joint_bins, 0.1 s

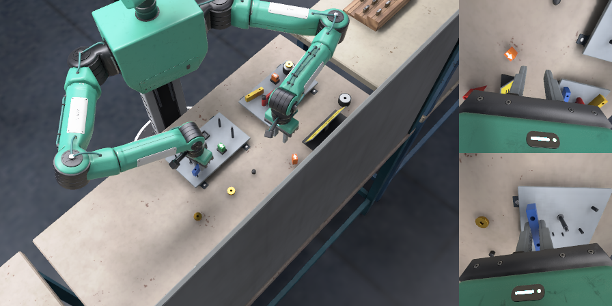R joints 98 27 -109 119 -91 72 -27, 454 -56 935, 0 2 -100, -89 -46 -1, 13. L joints 84 53 -83 116 86 -92 -7, 522 237 987, 1 0 -100, -94 -35 -1, 32. Torso joints 647. Camera 1210 -255 2420, -44 19 -88, 48 87 -6

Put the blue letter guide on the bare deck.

128 128 128 128 128 128 128 1 130 132 125 122 129 130 144 73 129
